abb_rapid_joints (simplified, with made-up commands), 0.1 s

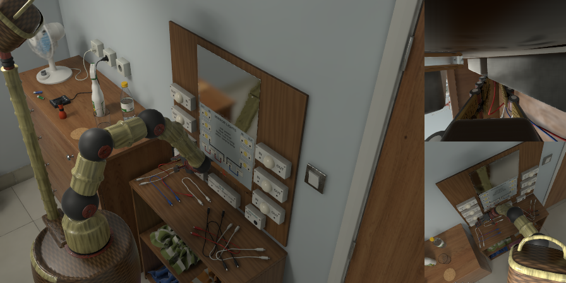R joints -5 26 59 64 81 57 -57, 628 290 81, 8 84 -53, 1 -54 -84, 24. Torso joints 236. Base. Camera -299 -1181 1513, 49 63 -60, 79 -62 0
MoveAbsJ [-5.5,26.2,59.0,64.0,80.9,57.3,-57.3], v10, fine, tool0;
g_MoveTo 23.9;
Set_torso [236.2];
Set_base [0.0,0.0,0.0];

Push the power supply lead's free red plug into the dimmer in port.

MoveAbsJ [-3.6,21.2,60.6,66.8,77.6,56.3,-54.2], v200, fine, tool0;
Set_base [0.2,0.0,0.0];
